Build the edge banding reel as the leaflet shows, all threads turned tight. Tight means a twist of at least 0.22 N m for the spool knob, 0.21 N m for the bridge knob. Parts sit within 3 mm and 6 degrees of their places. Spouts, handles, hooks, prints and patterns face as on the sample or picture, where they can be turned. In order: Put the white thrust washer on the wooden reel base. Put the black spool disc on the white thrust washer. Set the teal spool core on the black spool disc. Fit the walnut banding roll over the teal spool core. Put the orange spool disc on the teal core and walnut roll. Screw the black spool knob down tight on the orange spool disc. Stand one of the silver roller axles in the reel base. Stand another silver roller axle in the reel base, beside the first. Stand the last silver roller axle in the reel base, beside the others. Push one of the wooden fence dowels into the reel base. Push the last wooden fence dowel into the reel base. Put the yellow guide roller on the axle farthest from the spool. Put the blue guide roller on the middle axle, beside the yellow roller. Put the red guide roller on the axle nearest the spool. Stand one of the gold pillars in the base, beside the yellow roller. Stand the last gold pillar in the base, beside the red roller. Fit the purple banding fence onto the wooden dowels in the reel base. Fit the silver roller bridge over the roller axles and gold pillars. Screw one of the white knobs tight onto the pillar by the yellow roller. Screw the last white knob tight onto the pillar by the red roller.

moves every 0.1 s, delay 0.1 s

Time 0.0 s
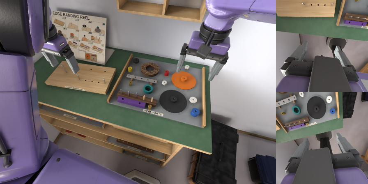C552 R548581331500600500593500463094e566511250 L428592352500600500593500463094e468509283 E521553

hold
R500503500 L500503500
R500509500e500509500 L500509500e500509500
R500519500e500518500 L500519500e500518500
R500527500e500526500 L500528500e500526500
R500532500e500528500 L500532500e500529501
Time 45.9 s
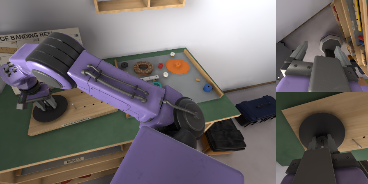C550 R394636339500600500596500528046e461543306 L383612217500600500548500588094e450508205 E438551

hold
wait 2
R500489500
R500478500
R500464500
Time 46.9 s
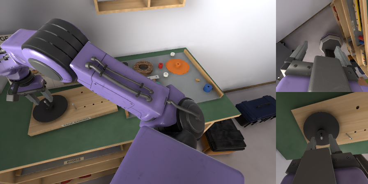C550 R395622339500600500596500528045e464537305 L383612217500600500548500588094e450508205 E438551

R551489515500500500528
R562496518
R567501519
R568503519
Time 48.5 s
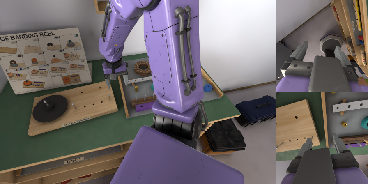C550 R478622362499600500596501529073e507507312 L383612217500600500548500588094e450508205 E438551

R568507520e509500504
R568507520e502502505
R568507521e498504508
R568508521e497506513
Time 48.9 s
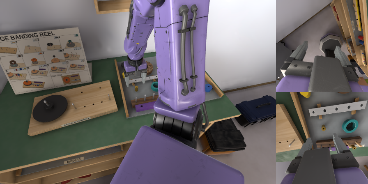C550 R500625368499600499596501529073e513507314 L383612217500600500548500588094e450508205 E438551

R567509520e496508518
R559513518e495511523
R549516515e494513525
R532518511e494513523
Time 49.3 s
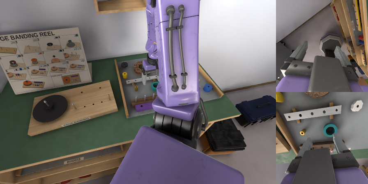C550 R521629374499600499596501529073e513509319 L383612217500600500548500588094e450508205 E438551

R518516507e494511518
R507511503
hold
hold
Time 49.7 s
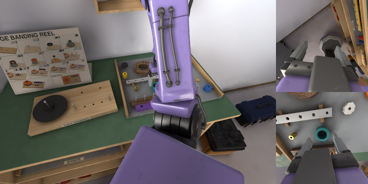C550 R527634375500600500596500529073e511513325 L383612217500600500548500588094e450508205 E438551

hold
R501507500
R501514501
R501519501
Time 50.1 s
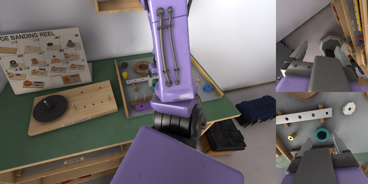C550 R527635376500600500596500528073e511513326 L383612217500600500548500588094e450508205 E438551

R501520501
R501517500
R501514499
hold
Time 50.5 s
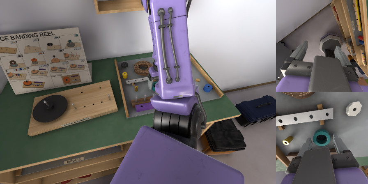C550 R527641376500600500596500528073e512516331 L383612217500600500548500588094e450508205 E438551

R500504499
hold
R500501500500500500460
R500500500500500500460
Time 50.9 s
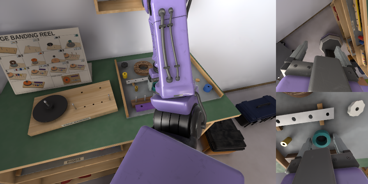C550 R527643376500600500596500529073e513517332 L383612217500600500548500588094e450508205 E438551

R500500500500500500460
R500500500500500500490
R500500500500500500490
R500500500500500500490
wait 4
R500489500
R499477500
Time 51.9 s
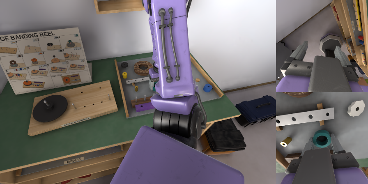C550 R527643376500600500596500529057e513517333 L383612217500600500548500588094e450508205 E438551

R496466499
R489461496
R473463492
R456467487
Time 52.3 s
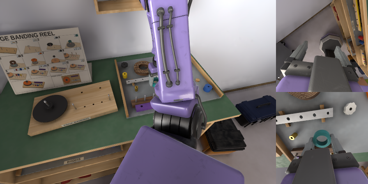C550 R525632375500600500596500529057e511513326 L383612217500600500548500588094e450508205 E438551

R442474483
R435478481
R432482480e469499461
R431484480
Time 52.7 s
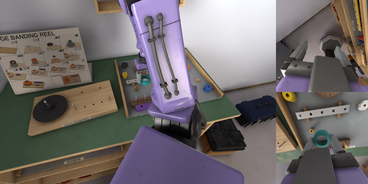C550 R507623370500600500596499528057e502509313 L383612217500600500548500588094e450508205 E438551

R430485480
R430486480
R429488479
R429489479
